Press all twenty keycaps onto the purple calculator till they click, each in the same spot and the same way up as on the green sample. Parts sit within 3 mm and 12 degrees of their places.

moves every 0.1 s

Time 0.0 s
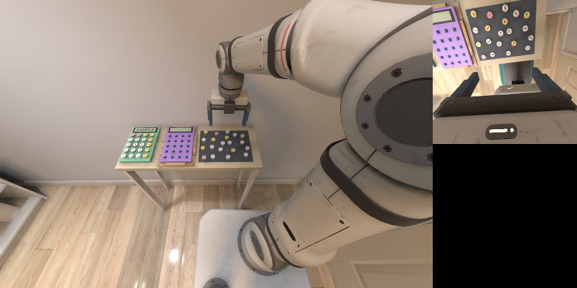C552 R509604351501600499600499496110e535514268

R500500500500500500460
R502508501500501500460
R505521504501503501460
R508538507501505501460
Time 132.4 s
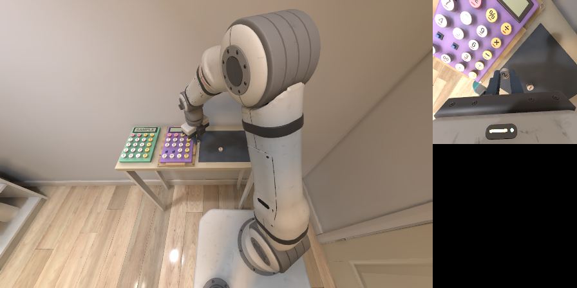C552 R478643362500600500571500570019e514524301

R467500492500552501500
R466500492499552501500
R466500491499552501500
R467500491499552501500
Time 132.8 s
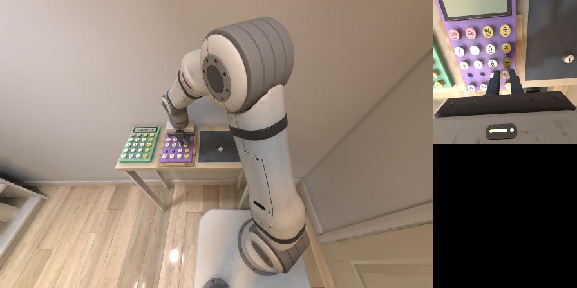C552 R462643359500600500600500493019e508526301

R468500491500551501500
R471501492500546500500
R476503493500538500500
R483505496500526501500
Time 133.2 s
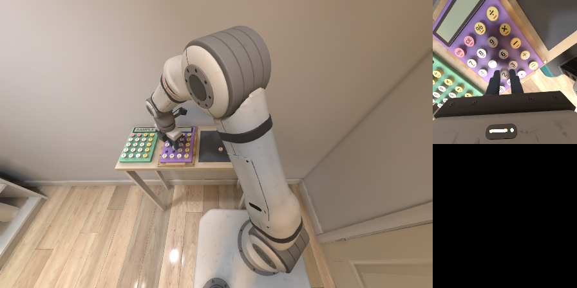C552 R451644356501600500578500437019e501528301

R490505497500516501500
R496504499500508500500
R499502500500503500500
R500500500
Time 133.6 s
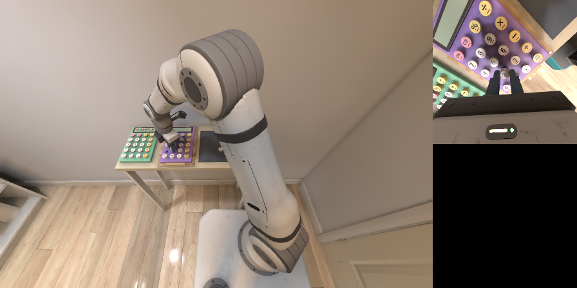C552 R449645355500600500571500429019e499529302

hold
hold
R500504499
R501508499
R500509499
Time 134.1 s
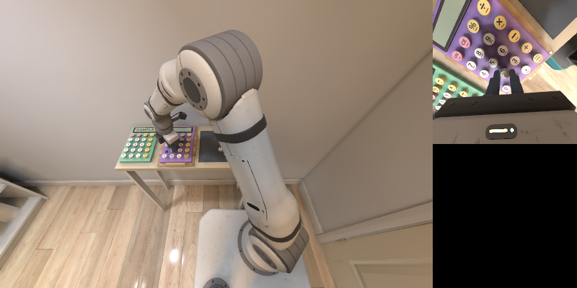C552 R449647355500600500571500429019e499530302

R500509500
R500510500
R500510500
R500508500
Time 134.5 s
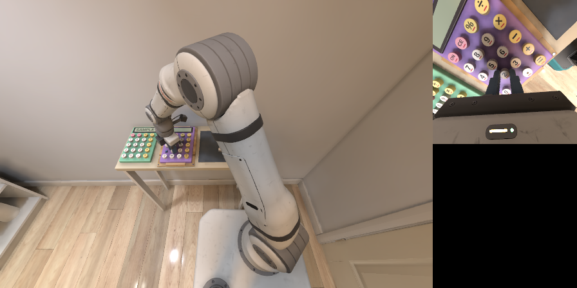C552 R449650355500600501571500429019e498531304

hold
hold
R500504500499500500510
R500501500499500500509
R500501500500500500500
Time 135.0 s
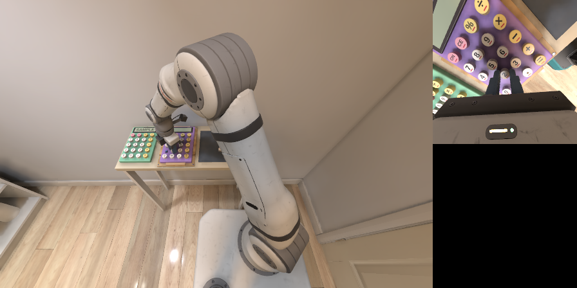C552 R449649355500600500571500429020e498531303

hold
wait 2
R500499500
hold
hold
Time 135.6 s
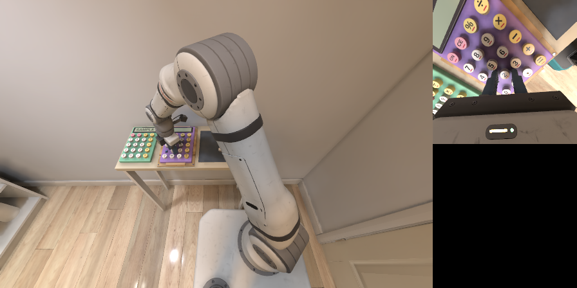C552 R449650355500600500571500429028e498531303

R500491500
R502484500
R512484501500499500500
R525491502500497500500
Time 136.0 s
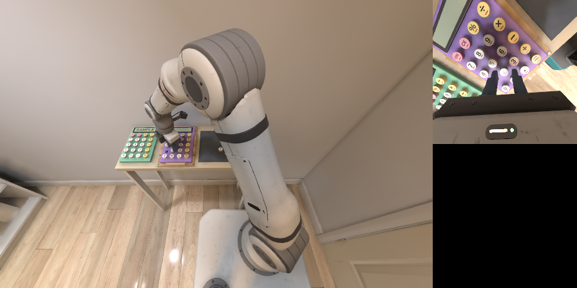C552 R450646355500600500571500429028e501529302

R540496504500495500500
R552498505500494500500
R559499507500493500500
R561500507500493499500
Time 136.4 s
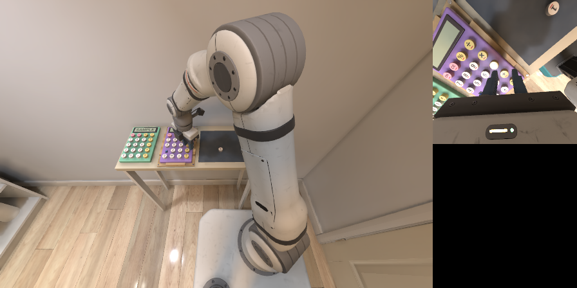C552 R468644357499600500576500435028e511524299

R561502507500493499500
R560504506500493499500
R554510506500493499500
R544515505500494499500
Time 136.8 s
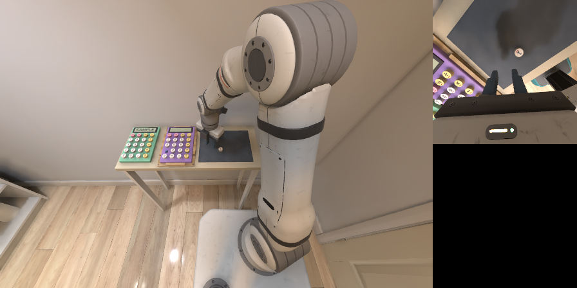C552 R495646359499600500583500444028e521522299

R531517504500496499500
R519513502
R509507500
hold
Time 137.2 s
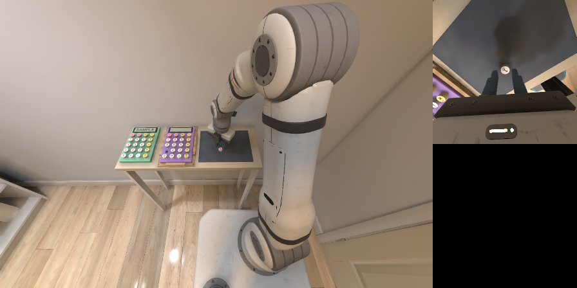C552 R505651360500600500585500447028e524523302

hold
hold
R500507501
R500512501
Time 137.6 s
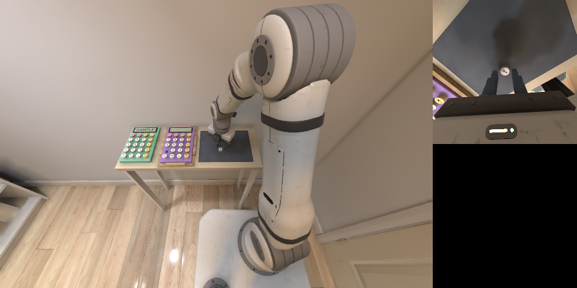C552 R505653360500600500585500447028e523523303

R501512501
R500507500
hold
R500501500
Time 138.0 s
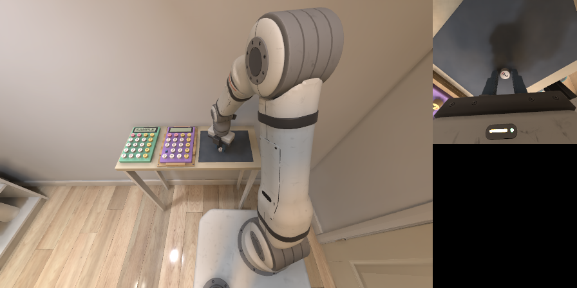C552 R505656360500600500585500447028e523524305

hold
R500500500501499500481
hold
R500499500500500500500
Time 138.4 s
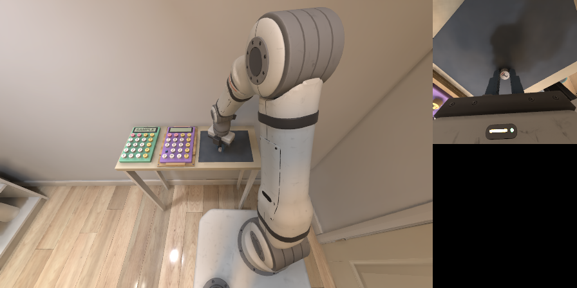C552 R505656360500600501585500448019e523524305

hold
R500500500
hold
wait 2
R500491500
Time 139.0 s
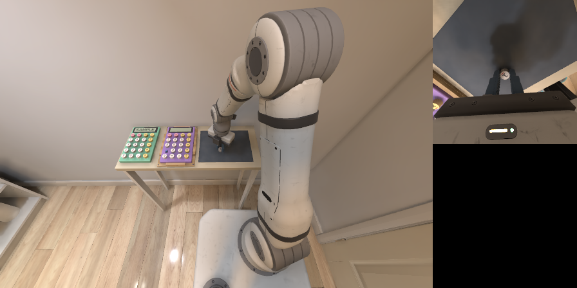C552 R505656360500600500585500447019e523524305

R499483499500498500500
R492476498500489500500
R483475498500478500500
R472479498500465500500
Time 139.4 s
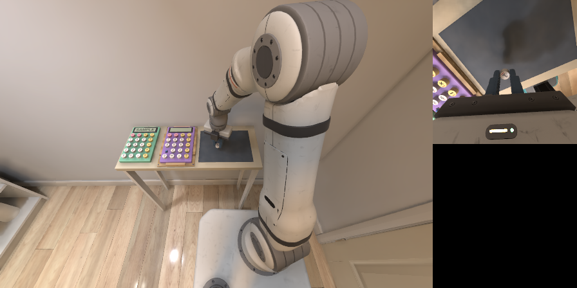C552 R501647360500600500592500461019e523521299

R465485497500454500500
R460491496500448500500
R459497496500447500500
R459500496500446500500
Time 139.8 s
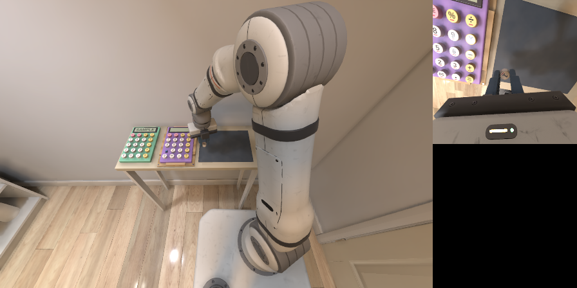C552 R483643359500600500592500540019e518522298

R458500496500446500500
R458500495500446500500
R459500495500446500500
R459500496500445500500
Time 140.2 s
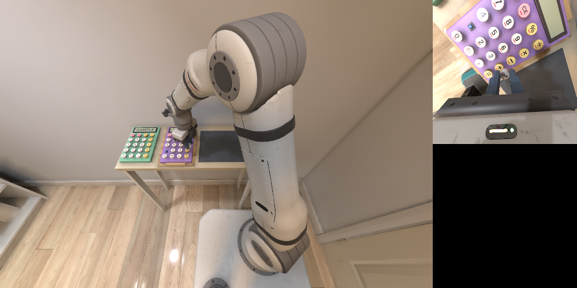C552 R466643357500600500536500593019e510525299

R459500496500445500500
R458500496500446500500
R459500497500447501500
R464501497500453501500
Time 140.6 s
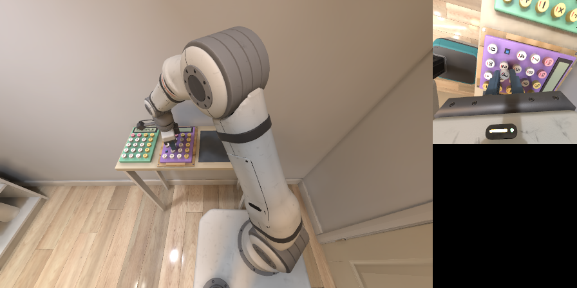C552 R449643356500600500460500591019e501529301

R471503497500461500500
R480505497501472500500
R487506499501483501500
R494503500500492501500
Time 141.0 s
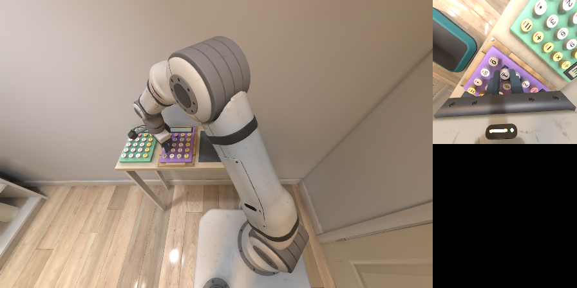C552 R441645355500600500430500571019e495532303

hold
hold
hold
R501505499
R501509499
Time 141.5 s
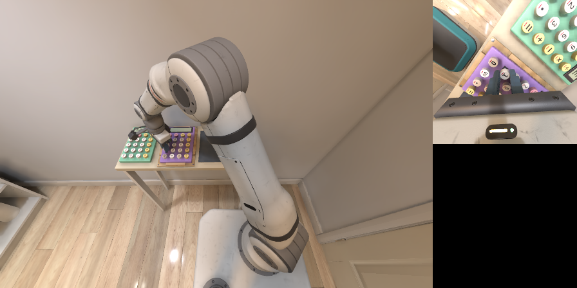C552 R441647355500600500429500571019e495532303

R500510500
R500509500
R500509500
R501510500
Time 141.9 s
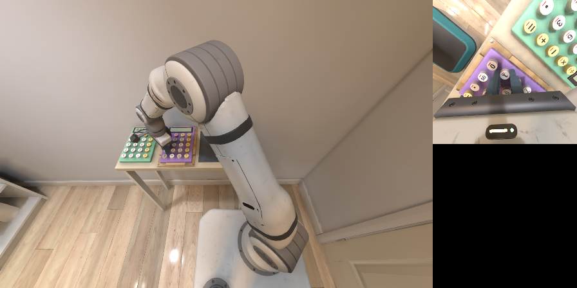C552 R441650355500600500429500571019e494533304

R501508500
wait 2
R501504500500500499510
R501501500500500499509
hold
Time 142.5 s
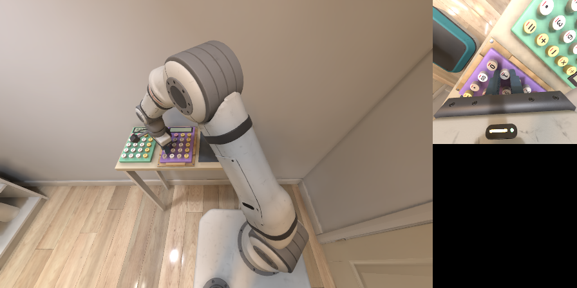C552 R441650355500600500429500571022e494533304

hold
hold
hold
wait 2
R500492500
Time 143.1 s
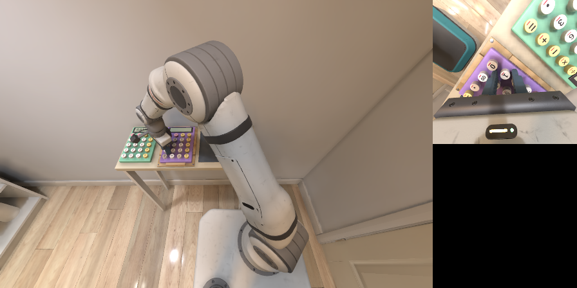C552 R441650355500600500429500571028e493534304

R500484500500500500518
R501479499
R502478498500500500540
R505472494500500500540
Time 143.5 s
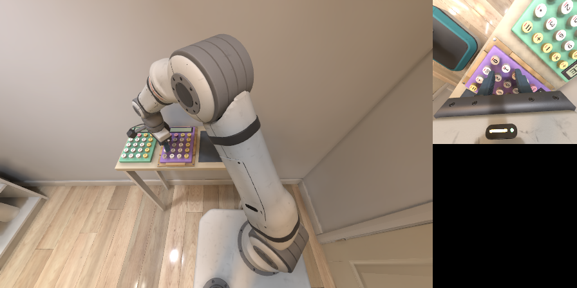C552 R442641354500600500430500571045e496531301

R508464490500500500540
R514459483500500500540
R520458478500500500540
R527457472500500500540
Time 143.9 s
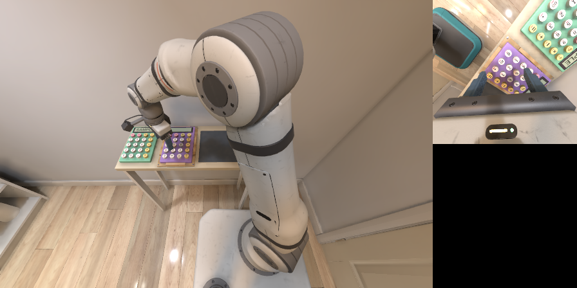C552 R448624347500600501430499571081e506523292

R530458467499500500533
R530463466
R528470469
R522479476
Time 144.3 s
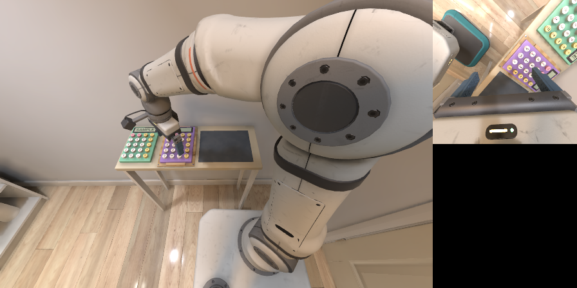C552 R460610334499600500430499571110e522516277

R514487484
R506495493
R502499498
hold
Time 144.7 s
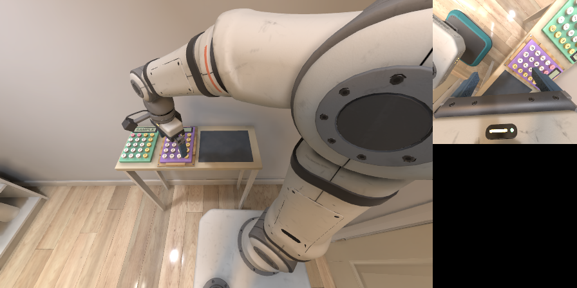C552 R463608331500600500430500571110e527515272

hold
hold
hold
hold
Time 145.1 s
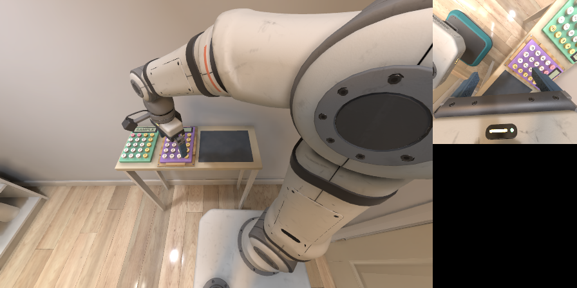C552 R463608331500600500430500571110e527515272

hold
hold
hold
hold
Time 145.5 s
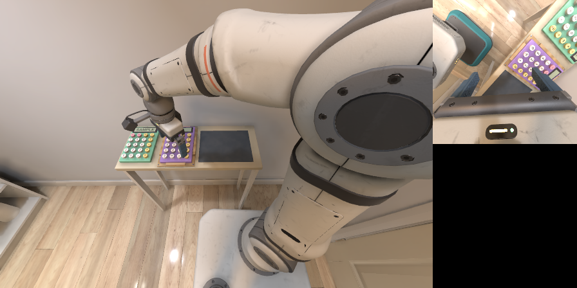C552 R463608331500600500430500571110e527515272

done
